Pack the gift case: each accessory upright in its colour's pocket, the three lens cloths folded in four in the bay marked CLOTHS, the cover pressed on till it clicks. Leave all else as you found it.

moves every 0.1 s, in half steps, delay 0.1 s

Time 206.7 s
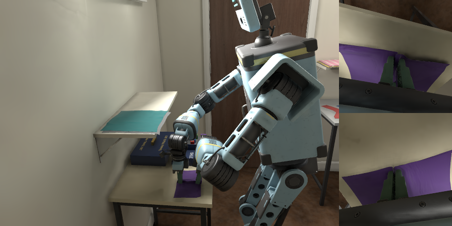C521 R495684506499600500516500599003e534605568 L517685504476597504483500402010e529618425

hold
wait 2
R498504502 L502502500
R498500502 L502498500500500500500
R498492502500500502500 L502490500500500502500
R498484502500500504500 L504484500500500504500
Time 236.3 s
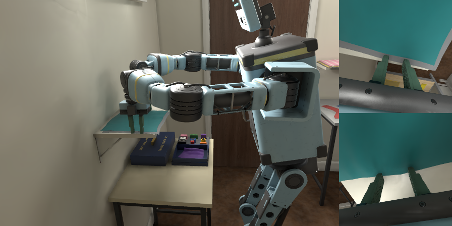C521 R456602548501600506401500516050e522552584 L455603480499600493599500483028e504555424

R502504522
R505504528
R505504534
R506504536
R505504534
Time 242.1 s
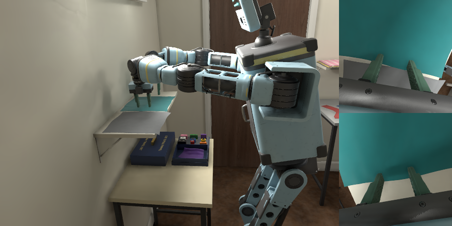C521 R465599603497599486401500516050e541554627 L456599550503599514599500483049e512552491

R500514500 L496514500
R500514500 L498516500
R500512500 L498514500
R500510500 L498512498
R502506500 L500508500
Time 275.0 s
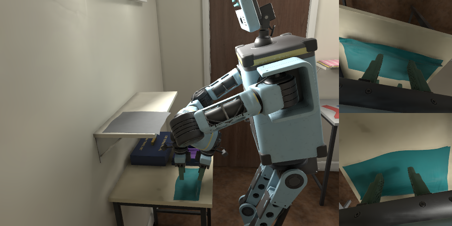C521 R498676506499600500516500599050e532602573 L520677503475597504483500401050e504584440

R500516498 L498516502
hold
hold
hold
R498502502 L500502500
R498506500 L500504500
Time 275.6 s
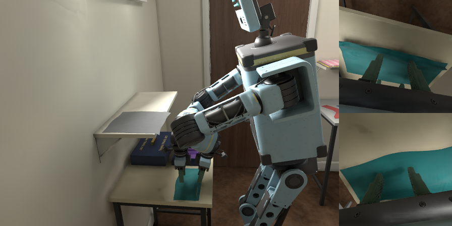C521 R498679506500600500516500599050e533604571 L519680503475597504483500401050e505587441

R498510500 L498508500
R498512502 L498512500
R496516502 L498516500500500498500
R496518502 L498516500
R496516502 L498514500
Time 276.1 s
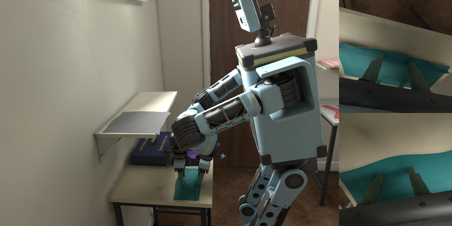C521 R497683507500600500516500599050e534605570 L519683503476597504483500401050e505588441

R496514502 L498512500
R498510500 L498508500500500498500
R500506498 L500506500
R500504500
hold
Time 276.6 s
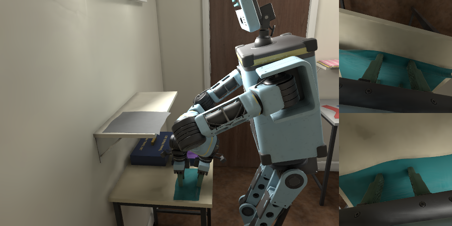C521 R496685507500600500516500599050e535606569 L519685503476597504483500401050e506589441

hold
R500502500500500500496 L500502500500500500496
hold
R498502500498500500497 L500502498500500500497
hold
hold
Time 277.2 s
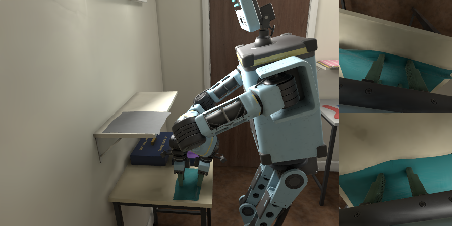C521 R496685507499600500516500599043e535606569 L519685503476597505483500401043e506589441

R500504500500500500496 L500502500498500500496
hold
hold
R500502500500500500496 L500502498500500500496
hold
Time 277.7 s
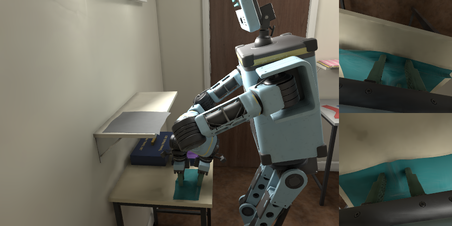C521 R496685507499600500516500599039e535606569 L519685503476597504483500401039e506589441

hold
hold
R498502500498500500496 L500502500500500500496
hold
R500502502500500500497 L498502498498500500497
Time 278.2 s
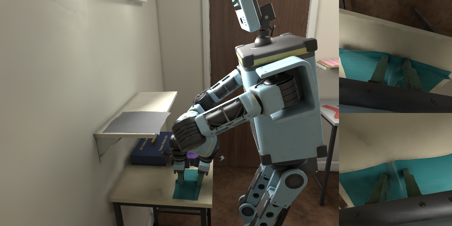C521 R496685507499600500516500599031e535606569 L519685503476597504483500401031e506589441

hold
R500504500
R500504500500500500496 L500502500500500500496
hold
hold
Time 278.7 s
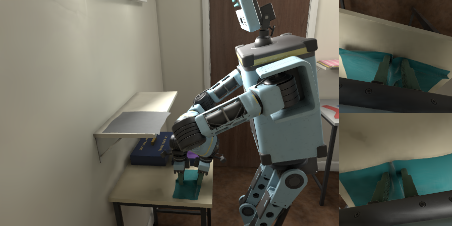C521 R496685507499600500516500599024e535606569 L519685503476597504483500401024e506589441

hold
R500502500500500500496 L500502498500500500496
hold
hold
hold
L500502500
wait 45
R500502502500500498496 L500502500500500500496
hold
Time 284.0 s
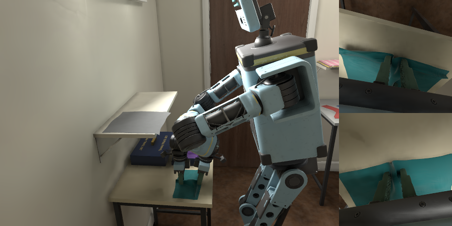C521 R496685507499600501516500599020e535606569 L519685503476597504483500401020e506589441

R498502500498500500497 L500502500500500500496
hold
hold
R500504500500500500496 L500502498500500500497
L500502498500500500497
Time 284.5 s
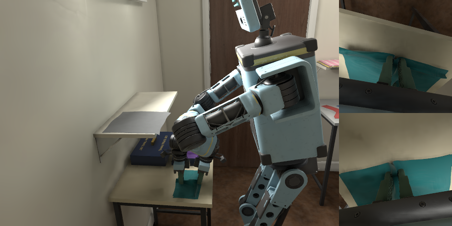C521 R496685507499600500516500599010e535606569 L519685503476597504483500401011e506589441

R502502502500500500497 L500502500500500500497
hold
hold
R498504500
L500502500500500500497
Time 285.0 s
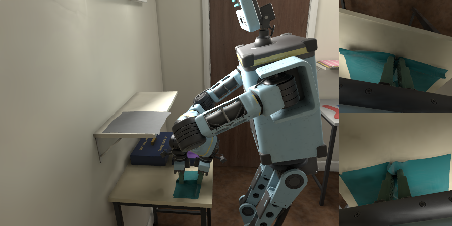C521 R496685507499600500516501599009e535606569 L519685503476597504483500401009e506589441

hold
R500502502
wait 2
R500500502 L500500500
R500498502 L500496500
R500490500502500502500 L500490500
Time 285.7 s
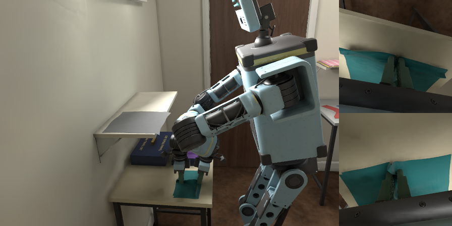C521 R496685507499600500516500599009e535606570 L519685503476597504483500401008e506589441

R500482500 L500484500500500502500
R500476500500500504500 L500478500500500504500
R500472500500502504500 L502474500501500506500
R500466502501500506500 L502468500501500506500
R500462502501500506500 L502462500501502506500
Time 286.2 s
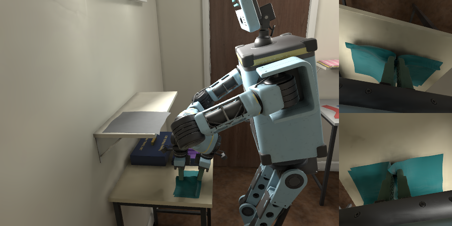C521 R496679507496600501517500599009e533604572 L519679503473596505483500401008e505587441

R502458504503500506500 L502458504503502506500
R503456508505500508500 L503458508507500507500e492476499
R503456510505500508500 L503456510509502507500e494476497
R501456512505500508500 L503456512509504505500
R501458512505500508500 L503458512509502505500
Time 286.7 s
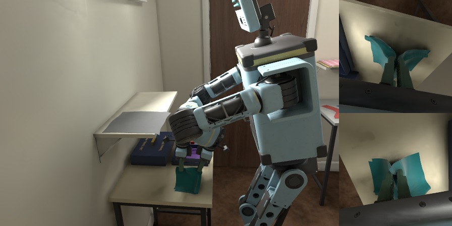C521 R497666509489599503517499599009e531599577 L519667505467594510481504402008e503581440

R503462512505500506500 L503462512507502505500
R503466512505500506500 L503466510506502503500
R501470510505500506500 L503470510506502503500
R501476506504500504500 L503476508504502504500
R500482504 L502482504504502502500
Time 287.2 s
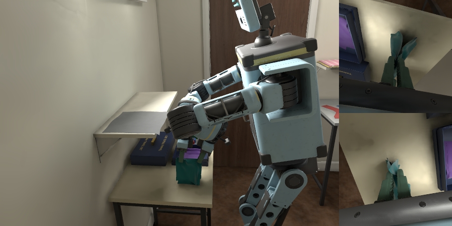C521 R497657512483598507517496598009e528594581 L520657508463591517479510403008e502577438

R500488504500500502500 L500488502502502502500
R500494502 L500494502
L500496502
R500500500502500500500
L500500500502500500500
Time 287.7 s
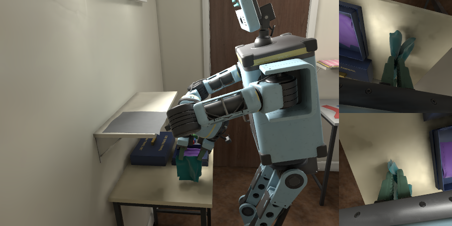C521 R497654512482598508517495598009e528593582 L520655509462591518478510403008e502575438

R500500500
hold
hold
hold
hold
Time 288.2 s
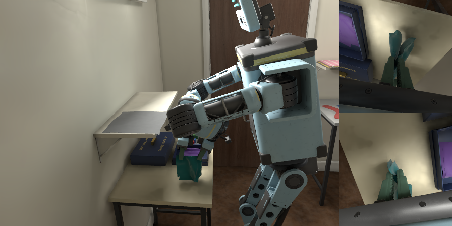C521 R497654512482598509517495598009e528592581 L520655509463591519478511403008e502576438

hold
hold
hold
hold
hold
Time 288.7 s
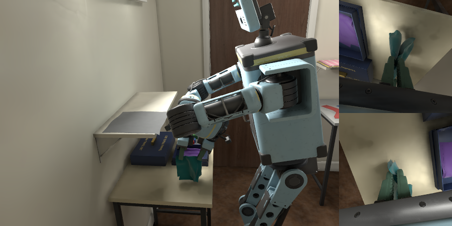C521 R497654512482598509517495598009e528592581 L520655509463591519478511403008e502576438

hold
hold
hold
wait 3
R500500502 L500500502
R501500506 L501500506
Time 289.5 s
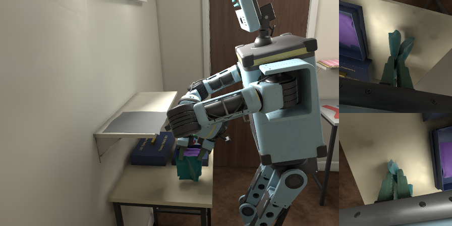C521 R497654512482598509517495598009e528592581 L520655509463591519478511403008e502576438

R501500512 L503500512
R502500518498500500500 L504500516
R502500524 L504500524
R505500530 L505500530502502500500
R506502538 L506500536
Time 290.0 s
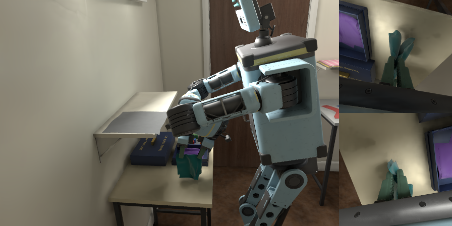C521 R498654518482598508517496598009e529593587 L521655514463591520478512403008e502577443

R504502542498500500500 L506502542502500498500
R507500546e509492549 L507502548502500498500
R507500550498500498500 L507500550502502498500
R507502552 L507500552504502500500
R507502554498500500500 L507500552
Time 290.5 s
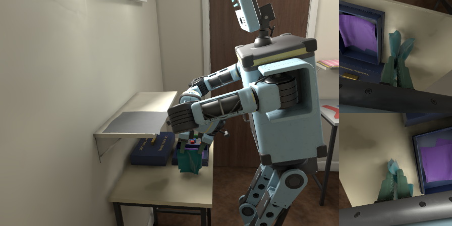C521 R500655531482598506517497599009e532591601 L523655527464591522477514404008e502579454

R507502554498500500500 L507500552502502498500
R507500554 L507500554502502498500
R507502552498498498500 L509502553
R507506552496498498500 L507504552502500500500
R505510552496500498500 L507508550504502498500
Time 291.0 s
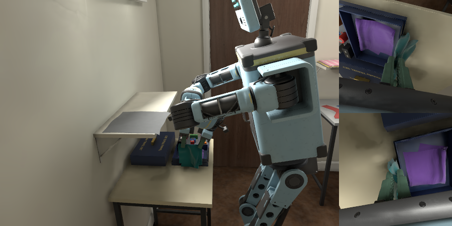C521 R502655545483598503516500599009e538590615 L524656542465591524476516404008e505582466

R505512550496500498500 L507512548
R505516548496500498500 L507516546500500498500
R504518544494500499500e528494537 L506518544500500498500
R504520538494500499500 L506520538500500498500
R503520532496498498500 L505520532500500496500
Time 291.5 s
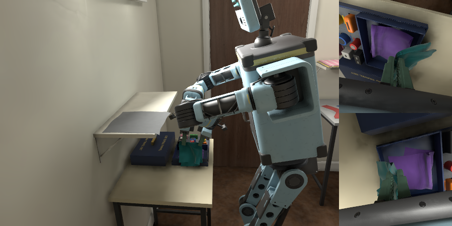C521 R503660558484599498516504599009e546590626 L526660554467591524476517404008e509586476

R505518526496498498500 L503518526
R504516524496500498500 L502516522500500498500
R502516522496500498500 L504514520
R502516520496500498500 L502514520498500498500
R502516520496500498500 L502516520
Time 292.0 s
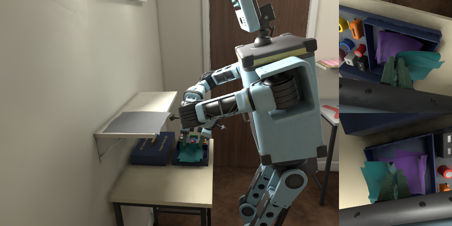C521 R504664564486599494515508598009e552590630 L527665560469592523477516404008e512589481

R502516520496500498500 L504518520500500498500
R502518520496500496500 L504518518500500498500
R502518518 L504518518500500498500
R502520518496500498500 L502520516498500498500
R502522516494500499500 L502522516498500496500
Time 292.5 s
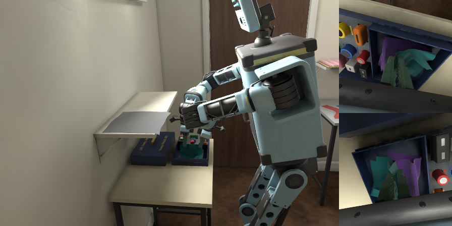C521 R505669569488599491515511598009e555591633 L527669565471593522477516404008e515591485

R501520514496498498500 L503520514
R501520514496500498500 L503520514500500498500
R503522514496500498500 L503522514500500498500
R503522514496500498500 L503522512498500496500
R501520512496500498500 L503520512
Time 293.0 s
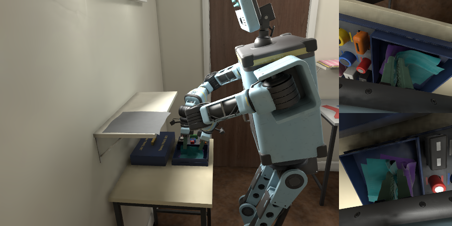C521 R505675573490599486515515598009e558593634 L528676569473594521478515404008e519594489

R501516510 L501516510500500498500
R501510506498500498500 L501510506
R500506504 L500506504e508512499
hold
hold
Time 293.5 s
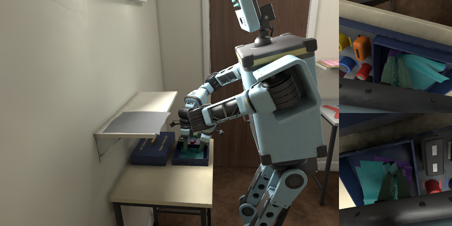C521 R505678575492598484515517597009e559594635 L528679571474594521478515404008e522597491

hold
R500500500500500500512 L500500500500500500512
hold
hold
hold
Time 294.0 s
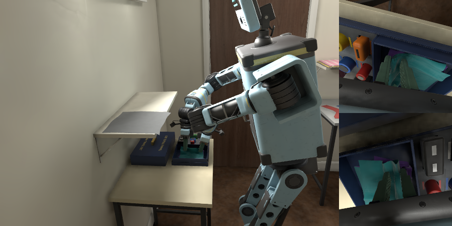C521 R506678575492598484515517597021e559594635 L528679571474594521478515404020e522598491

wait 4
L500498500
R500498500
R500496502502500500500 L500496502
R501494506504500500500 L501496506
R503492508506500499500 L503492508502500500500e504510498
R503490508506500499500 L503490508e503514492
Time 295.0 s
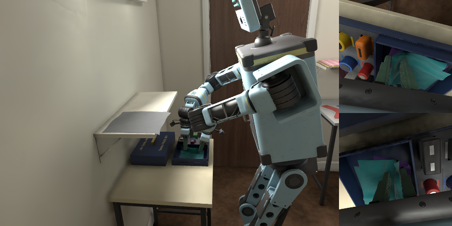C521 R506677576492599486515515598021e559593635 L528678572474594521478515404020e522597491

R500486504506500499500 L502486504502500500500e499510492
R500478502506500501500 L500478502504502502500e493498491
R500470498506500503500 L500470498504502504500e489490489
R500466496507500505500 L502466496
R502468496505500506500 L504468496502500504500
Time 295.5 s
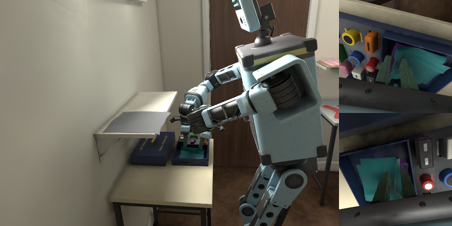C521 R506670576489599492515509598021e559590636 L529671572473593524477518404020e520597488

R500470498504500504500 L500470496504500504500
R500476498504500504500 L500474498
R500484496e494488503 L500484498500500502500
R500490500 L502490498
R500494500
